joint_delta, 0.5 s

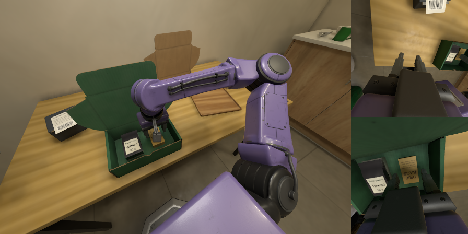R joints 129 46 72 126 -41 -100 114, 398 -126 61, 17 -2 -98, -13 -99 0, 61. L joints 167 56 36 104 -15 -102 58, 455 278 181, 15 -22 -96, -11 -97 21, 32. Torso joints 495. Base. Head -33 47. Camera 117 -43 450, 57 -37 -74, -54 -84 0

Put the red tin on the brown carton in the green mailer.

R606696491512641313437500 L499500500499499501499500 B500500500
